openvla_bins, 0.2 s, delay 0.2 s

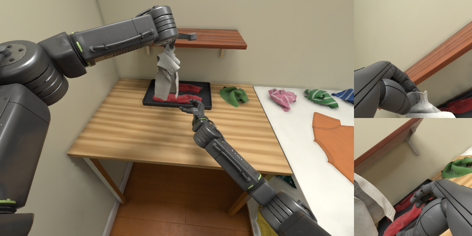R 42 -58 665, -70 -33 63, 70 -50 51, 52, tips 13 7 105, 17 72 105, 3 72 105, -11 72 102, -23 74 92. L -21 -268 567, 5 28 96, 6 96 -29, 0, tips 14 -40 101, 16 -48 105, 3 -47 104, -10 -43 102, -23 -45 92. Base. Head 6 45. Camera 1452, 0 -71 -70

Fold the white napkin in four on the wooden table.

118 119 138 129 132 132 163 128 128 128 128 128 128 128 128 128 128 128 128 128 128 128 128 128 128 128 128 128 0 128 128 128 128 128 128 128 128 128 128 128 128 128 128 128 128 128 128 128 128
